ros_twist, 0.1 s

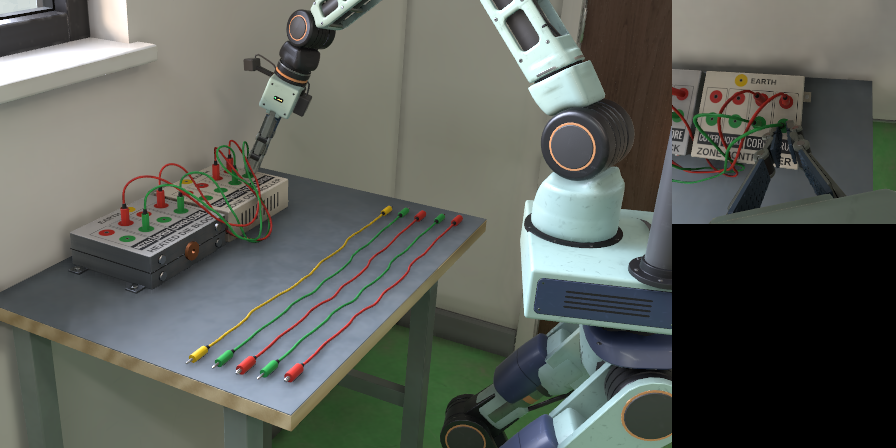R 607 -239 93, 38 -2 -92, 2 -100 3, 11. Base. Camera 200 1249 640, 15 -90 -40, -98 -18 3

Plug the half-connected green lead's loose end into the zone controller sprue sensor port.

twist: {linear: {x: -0.006, y: -0.002, z: -0.026}, angular: {x: 0.00, y: 0.00, z: 0.00}}
gripper: {position: 0.000}
cmd_vel: {linear: {x: 0.000, y: 0.000}, angular: {z: 0.00}}
